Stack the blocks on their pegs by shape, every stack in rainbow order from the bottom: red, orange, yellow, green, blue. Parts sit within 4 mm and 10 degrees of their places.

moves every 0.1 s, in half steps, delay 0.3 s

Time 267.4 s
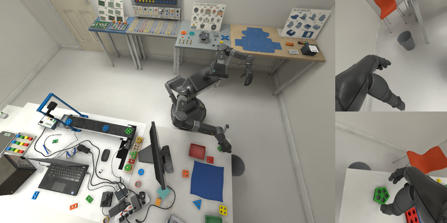C562 R605775309500600500571500429065t515507625i524587625m506586625r490540566l478539560e513713347 L695771484500600500488500599096t515512623i521394624m504394625r487393622l472396602e640734562

R497530501
R497518501
R497512501
R499506502
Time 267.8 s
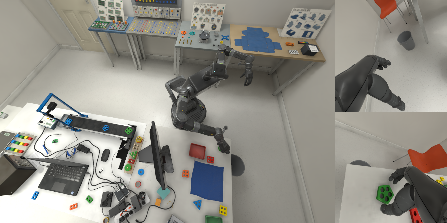C562 R605783309500600501570500429065t515507625i524587625m506586625r490540566l478539560e513717346 L695771484500600500488500599096t515512623i521394624m504394625r487393622l472396602e640734562

R500502500
hold
hold
Rt500503500i500498500m500497500
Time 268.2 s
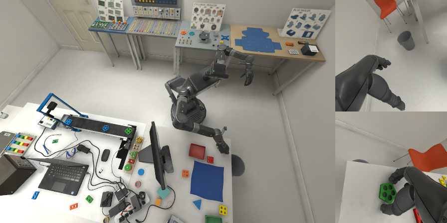C562 R605785309500600500570500429064t515507625i524587625m506586625r490540566l478539560e513717346 L695771484500600500488500599096t515512623i521394624m504394625r487393622l472396602e640734562

R497498501499500502500t500508500i500492500m500492500
Rt500512500i500488500m500488500
Rt500511500i500488500m500488500
Rt500502500i499499500m500499500
Rt500508499i499498499m500499499r500500498l501501498
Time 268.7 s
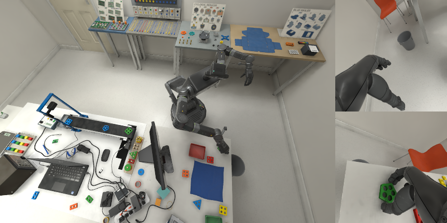C562 R605785309499600500570500429050t515514625i524579626m506579625r490540566l478539560e514717346 L695771484500600500488500599096t515512623i521394624m504394625r487393622l472396602e640734562

Rt501515497i499496499m500496498r500500497
Ri499494499m500494498r500500497l501501497
Rt501515497i499490499m500491498r500500497
Rr500500497l500500498
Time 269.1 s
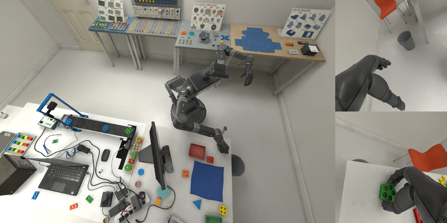C562 R605785309499600500570500429045t515517624i524577625m506577625r490540564l479540558e514717346 L695771484500600500488500599096t515512623i521394624m504394625r487393622l472396602e641734562

Rr500500497l500500498
Rr500500497l500500498
R497496501
R497482501499500497500t501516498r500501497l500501498
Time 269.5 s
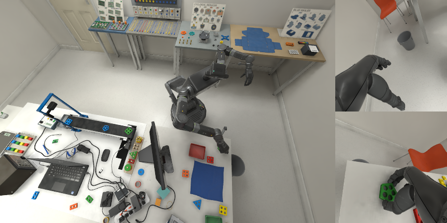C562 R605785309499600500570500429044t515517624i524576625m506576625r490540560l479540555e514717346 L695771484500600500488500599096t515512623i521394624m504394625r487393622l472396602e640734562

R494466500
R471452487501498498500
R444448472500494500500i499492499r499501499l500501498
R421446461500490500500
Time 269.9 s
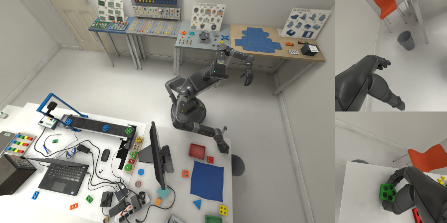C562 R605782309500600499570499429044t515517624i524576625m506576625r490541557l478541553e512716346 L695771484500600500488500599096t515512623i521394624m504394625r487393622l472396602e640734562

R411450458500488500500
R408454454500488500500t501516497r500502499
R407456452500486500500e447522516
R404460453500484500500e454524515
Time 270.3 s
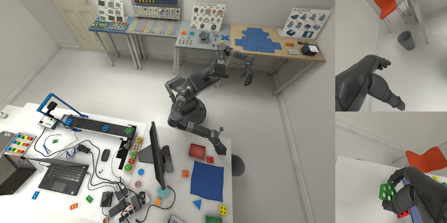C562 R590771301500600499575499433044t515517624i524576625m506576625r490542556l478542551e500716350 L695771484500600500488500599096t515512623i521394624m504394625r487393622l472396602e640734562

R403466452500484500500e463518514
R403466452500484500500e472514511
R404470453499486502500e483512506
R412476456499488502500
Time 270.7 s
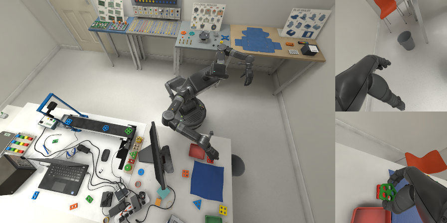C562 R569763291501600500581499442044t515517624i524576625m506576625r490543556l478542551e489720354 L695771484500600500488500599096t515512623i521394624m504394625r487393622l472396602e640734562

R419480461500490500500
R437486470500492500500
R455490478
R478494490
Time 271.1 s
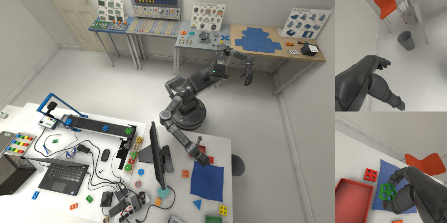C562 R550758281501600500586499450044t515517624i524576625m506576625r490543556l478542551e486722355 L695771484500600500488500599096t515512623i521394624m504394625r487393622l472396602e640734562

R493498497
hold
R499498502499500502500
hold
